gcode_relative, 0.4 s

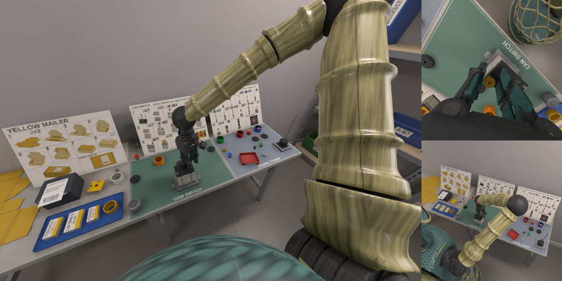R 560 -94 135, 0 0 -100, -47 88 0, 30. Base. Camera 128 -29 638, 70 -27 -66, -36 -93 0

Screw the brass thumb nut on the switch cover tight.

G91 G1 X6.1 Y-4.8 Z-0.5 A0.4 B-0.1 C45.7 S30.5
